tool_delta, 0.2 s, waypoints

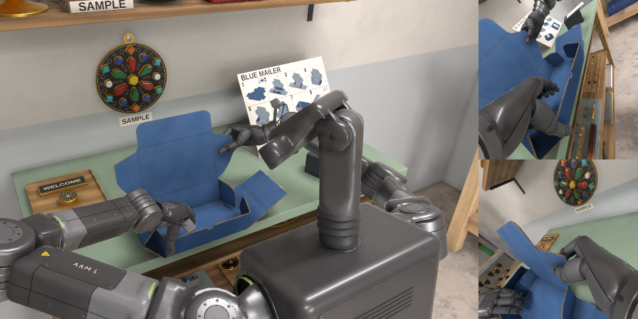R -33 607 1088, -68 36 -64, -69 -1 72, 0, tips 16 40 124, 21 53 126, 6 51 125, -12 48 121, -28 49 109. L -121 720 836, 5 98 17, -37 18 -91, 82, tips 15 2 124, 21 -95 125, 4 -95 125, -13 -96 121, -27 -95 107. Base. Camera 1569, 2 51 86, 100 -4 0

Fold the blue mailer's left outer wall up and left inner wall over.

R499500500500500500500t504541474i497475487m499490495r501497498l500500500 L499501496505500499500t500500500i500500500m500500500r501500501l500498499 B500500500
